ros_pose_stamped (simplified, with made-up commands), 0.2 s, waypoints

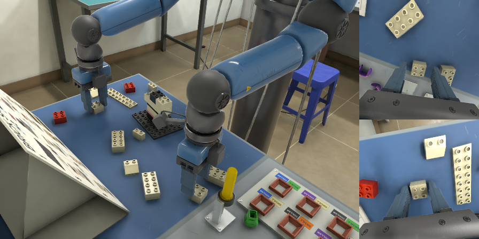R 420 -234 22, -1 0 -100, -100 -2 1, 42. L 426 179 46, 0 0 -100, -98 -22 0, 52. Base. Camera 785 457 539, -58 -55 -59, -72 69 7
right_pose: {position: {x: 0.4195, y: -0.2337, z: 0.0225}, orientation: {x: 0.715, y: -0.699, z: -0.001, w: 0.003}}
right_gripper: {position: 0.0415}
left_pose: {position: {x: 0.4260, y: 0.1787, z: 0.0463}, orientation: {x: 0.781, y: -0.624, z: 0.000, w: 0.000}}
left_gripper: {position: 0.0518}
base: {forward: 0.0000, left: 0.0000, turn_left: 0.000}

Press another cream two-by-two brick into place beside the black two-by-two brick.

right_pose: {position: {x: 0.4197, y: -0.2336, z: 0.0169}, orientation: {x: 0.715, y: -0.699, z: -0.001, w: 0.002}}
left_pose: {position: {x: 0.4259, y: 0.1788, z: 0.0463}, orientation: {x: 0.781, y: -0.624, z: 0.000, w: 0.000}}
base: {forward: -0.0001, left: 0.0001, turn_left: 0.000}
